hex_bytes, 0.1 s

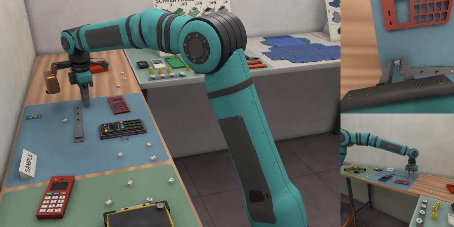R -310 535 1040, 0 100 0, 46 0 -89, 24. Camera 1372, 0 49 87, 100 0 0

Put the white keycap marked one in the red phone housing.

800800800800800800E8F
